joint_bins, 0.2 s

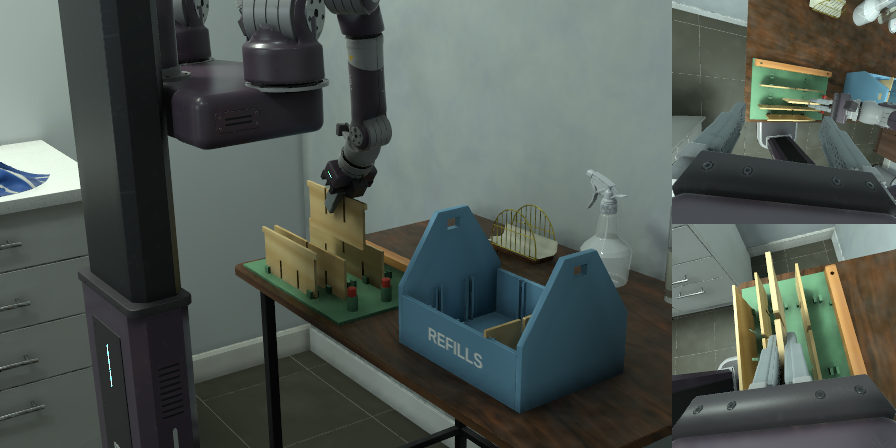R joints -28 42 72 60 115 36 8, 336 95 177, 4 63 -78, 100 -6 0, 10. L joints 38 3 30 116 40 38 103, 351 305 447, 26 -30 -92, -13 -95 28, 94. Torso joints 920. Base. Camera -675 -1377 701, 54 79 -30, 82 -57 -3

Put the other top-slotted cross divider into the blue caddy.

146 89 143 157 130 130 120 0 128 128 128 128 128 128 128 255 128 128 128 128
